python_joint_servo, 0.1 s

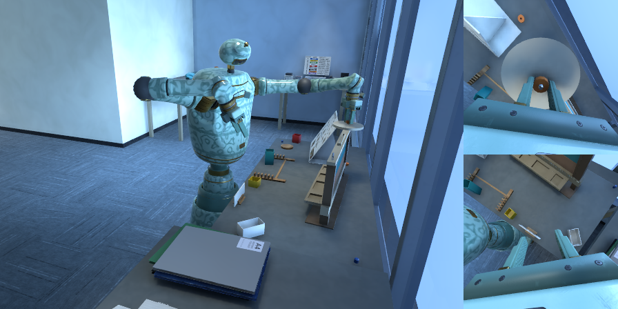R joints 58 111 -38 135 144 -77 -7, 326 -332 382, 25 40 -88, 84 -54 -1, 56. L joints 98 33 -76 50 126 -126 111, 626 336 330, 0 0 -100, 77 -64 0, 28. Torso joints 319. Base. Camera 915 -1426 744, -47 81 -35, 86 51 2
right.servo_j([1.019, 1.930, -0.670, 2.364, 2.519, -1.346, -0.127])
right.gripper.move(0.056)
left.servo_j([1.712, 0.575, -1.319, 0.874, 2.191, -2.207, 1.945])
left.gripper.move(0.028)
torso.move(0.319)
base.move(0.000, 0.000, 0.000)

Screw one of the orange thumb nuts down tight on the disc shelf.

left.servo_j([1.695, 0.574, -1.285, 0.878, 2.176, -2.226, 1.765])
left.gripper.move(0.018)
